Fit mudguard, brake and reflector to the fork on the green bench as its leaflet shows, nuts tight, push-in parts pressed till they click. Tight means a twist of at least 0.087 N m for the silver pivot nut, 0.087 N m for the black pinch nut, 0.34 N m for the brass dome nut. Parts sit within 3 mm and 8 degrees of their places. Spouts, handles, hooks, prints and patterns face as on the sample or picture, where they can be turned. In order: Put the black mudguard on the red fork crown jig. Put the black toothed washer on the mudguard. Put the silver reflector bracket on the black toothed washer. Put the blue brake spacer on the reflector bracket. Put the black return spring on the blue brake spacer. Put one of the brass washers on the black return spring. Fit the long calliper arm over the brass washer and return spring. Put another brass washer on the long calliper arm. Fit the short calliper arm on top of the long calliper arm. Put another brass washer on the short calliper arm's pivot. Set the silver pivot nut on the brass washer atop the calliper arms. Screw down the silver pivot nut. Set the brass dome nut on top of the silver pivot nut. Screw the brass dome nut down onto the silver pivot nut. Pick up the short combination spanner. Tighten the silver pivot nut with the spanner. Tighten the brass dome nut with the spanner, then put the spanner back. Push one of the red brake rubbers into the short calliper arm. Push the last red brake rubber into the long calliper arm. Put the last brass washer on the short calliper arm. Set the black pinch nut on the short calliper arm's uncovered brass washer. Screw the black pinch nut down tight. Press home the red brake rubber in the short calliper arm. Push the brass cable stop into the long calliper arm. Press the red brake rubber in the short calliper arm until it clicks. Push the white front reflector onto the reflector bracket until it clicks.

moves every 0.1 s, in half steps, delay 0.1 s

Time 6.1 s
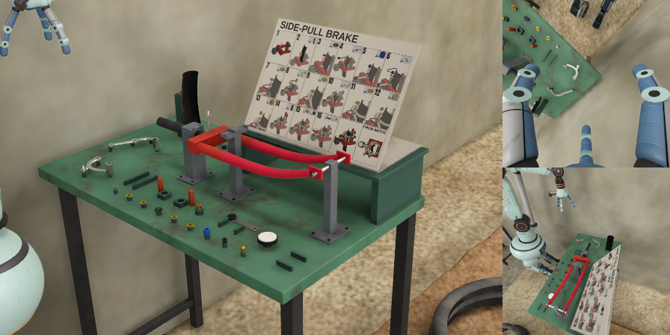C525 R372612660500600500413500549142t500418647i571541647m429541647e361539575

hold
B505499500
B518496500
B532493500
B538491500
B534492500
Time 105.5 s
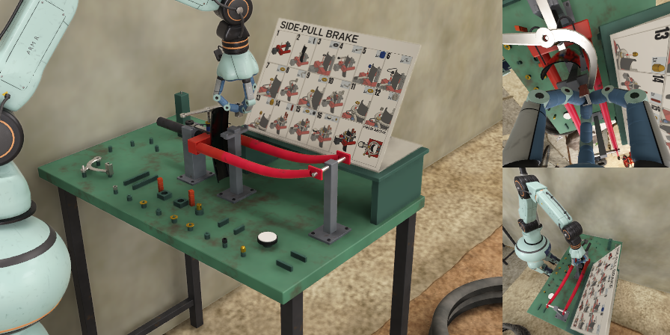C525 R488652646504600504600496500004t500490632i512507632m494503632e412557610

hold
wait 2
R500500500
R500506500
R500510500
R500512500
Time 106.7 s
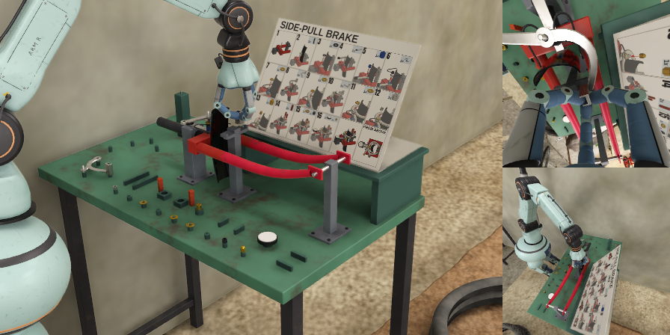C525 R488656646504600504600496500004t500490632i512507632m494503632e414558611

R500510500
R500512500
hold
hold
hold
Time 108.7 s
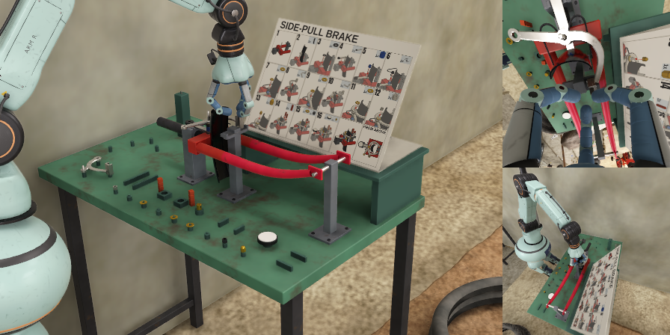C525 R484651644504600504600496509019t500482632i515509633m485508632e409555609

R407496470497476503500
R404512472499478504500
R407530475499478504500
R410542478497480501500
R415556482497482501500
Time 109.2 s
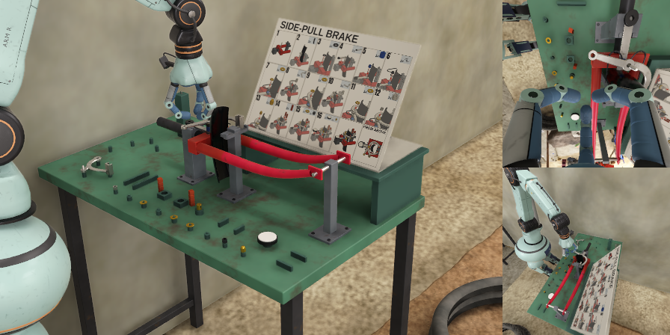C525 R459652636502600503595497531019t500482632i515509632m485508632e391545602

R421564484497482501500
R430572487497482501500
R434580489499484502500
R442584490499484502500
R450586490497484501500
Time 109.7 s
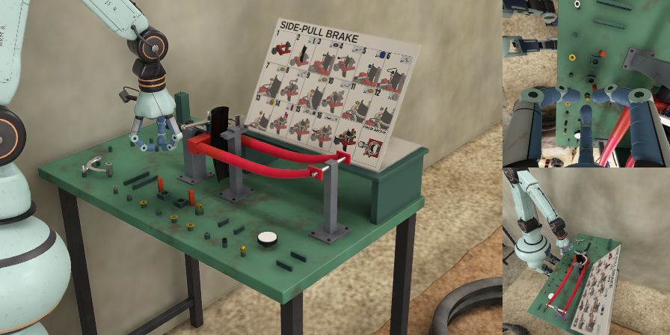C525 R439670632501600501589498546019t500482632i515509633m485508632e387544602

R460590492497484501500
R470590495499486502500
R482572498500488500500
R492552499500490500500
R496528499
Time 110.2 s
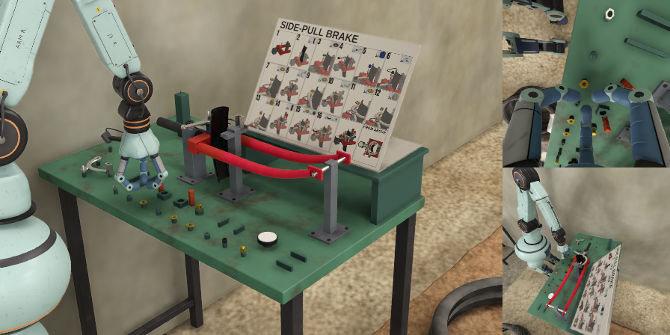C525 R429691630500600500582500557019t500482632i515509633m485508632e398551612

hold
hold
hold
R498512499
R499522497
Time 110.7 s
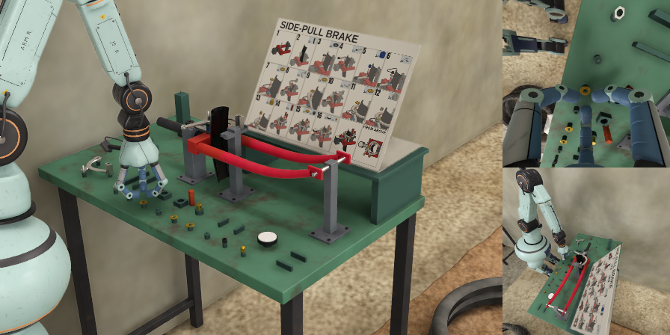C525 R429696630500600500580500560019t500482632i515509633m485508632e401553614

R499524497
R500522500
R500514500
hold
hold
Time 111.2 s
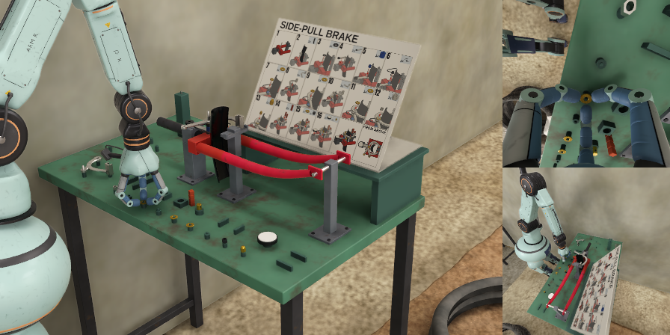C525 R428702630500600500580500560019t500482632i515509633m485508632e405556617

hold
Rt500505500i496498500m504498500
hold
Rt500504500i496498500m504498500
Rt500504500i496497500m504498500
Rt500501499i498499498m502499498
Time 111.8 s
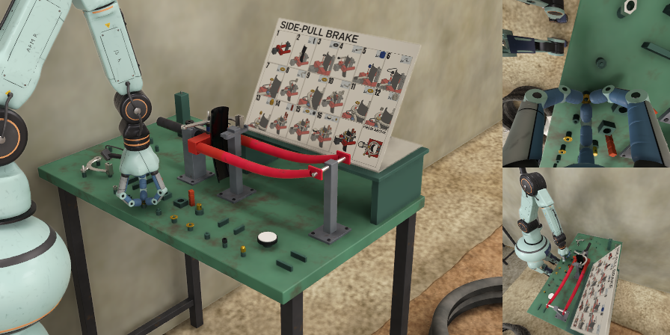C525 R428702629500600500580500560012t500486632i512507633m488507632e405556617

Rt500503497i495497496m505497496
hold
hold
R501478503500496500500t500504497i494497496m506497496
R503452503500492500500
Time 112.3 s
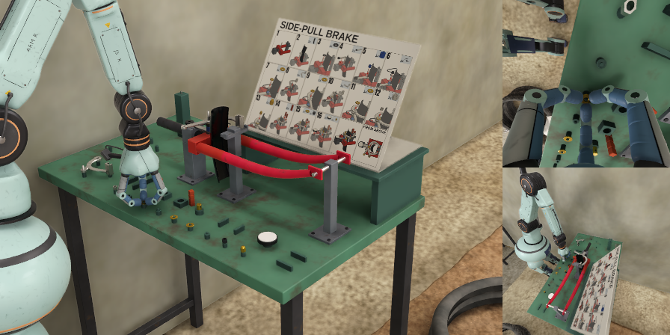C525 R428702629500600500580500560012t500486632i512507633m488507633e405556617

R510426508500486500500
R519408513500482500500
R529402519500480500500t500505497i493496495m507496495
R537402526500480500500i492496494m508495494
R546406532497480501500t500506496i491495494m509495493
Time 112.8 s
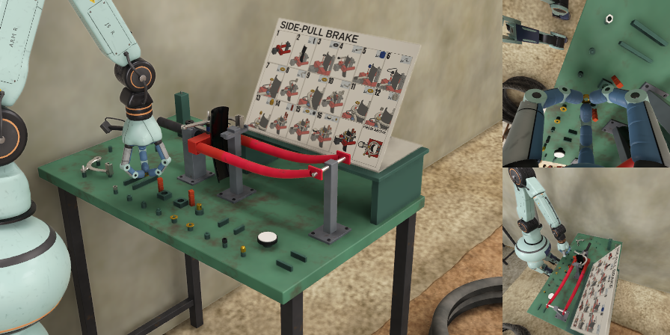C525 R432682632501600501571499570012t500486632i512507633m488507633e392547607

R553410536497478501500
R560418541500478500500
R564424547500476500500
R571436551500474500500
R576448553500472500500
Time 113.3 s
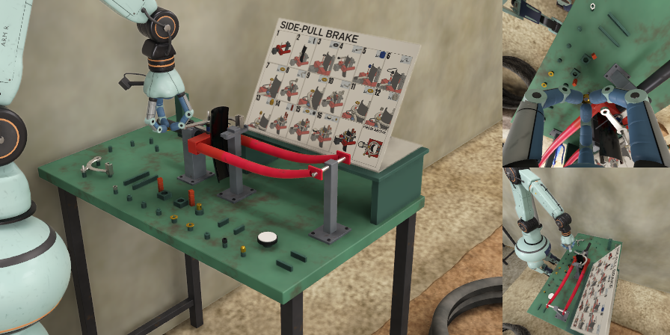C525 R447658642500600500556500583012t500486632i512507633m488507633e388545604

R580464555500470500500
R576480553500468500500
R559498543500468500500
R535512526501472498500
R517510511501484498500t500505497i493496495m508496495
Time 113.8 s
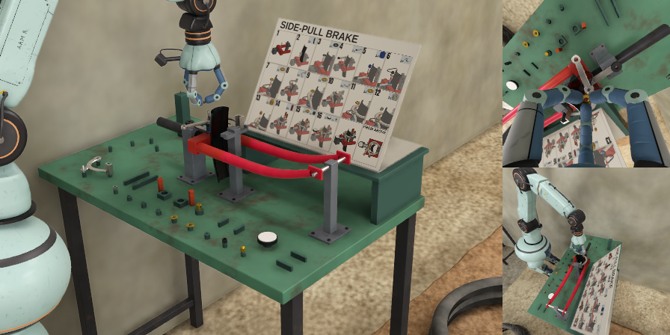C525 R466649656500600499530501595012t500486632i512507633m488507632e401552612

Rt500504497i494497496m507497495
R500502500
hold
hold
hold
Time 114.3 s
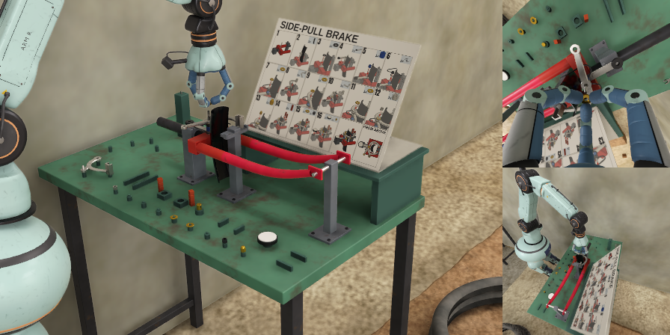C525 R468651658500600500523500597012t500486632i512507633m488507632e403553613

R500502500
R500506500
R498510499
R498512499502498501500
R500512500
R501510498
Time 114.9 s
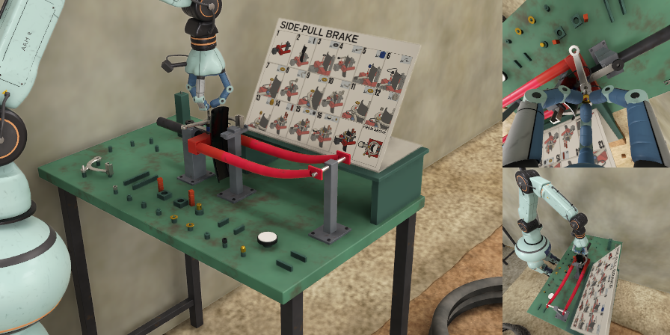C525 R468653658500600500522500597012t500486632i512507633m488507632e403553614

R500510500
R500512500
R500512500
R500512500
R500512500
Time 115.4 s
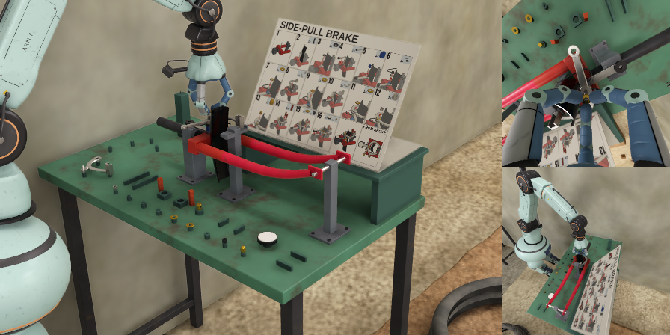C525 R468656657500600500522500597012t500486632i512507633m488507632e404554614

R500512500
R500512500
R500512500
R500512500
R500510500
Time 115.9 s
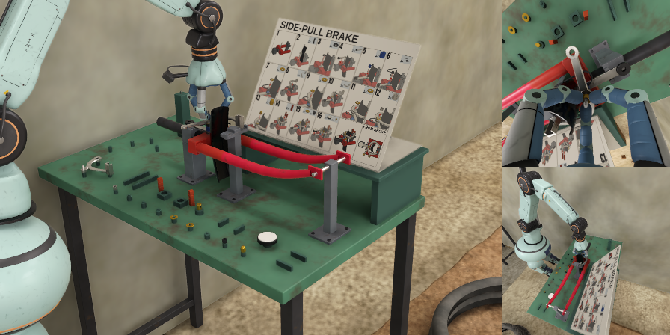C525 R468659657500600500522500597012t500486632i512507633m488507632e405555615

R500508500
hold
hold
Rt500504498
Rt500502499i497498498m503498498
R500502500t500499500i501500500m499500500
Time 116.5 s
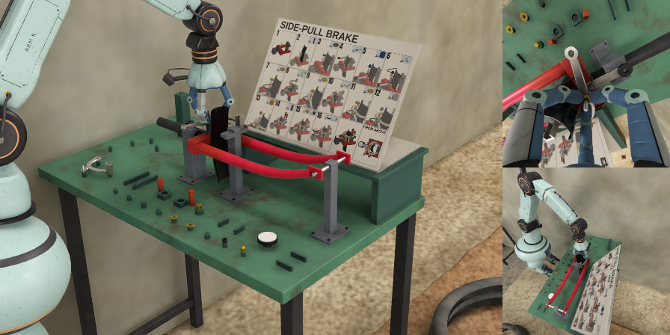C525 R468661657500600500522500597012t500486632i512507633m488507632e405555615

Rt500497500i502501500m498501500
R500500500t500495500i504503500m496503500
R500498500t500494500i507504500m494504500
R499496502
R494490504500504500500i503502500
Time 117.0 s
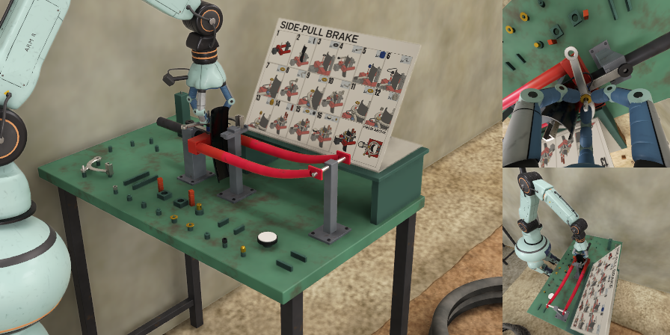C525 R468661657500600500522500597020t500481632i515509632m484509632e405555615

R486484510500506500500
R468486524498514499500
R446492538497522501500
R427502542499528504500
R417508540499532504500
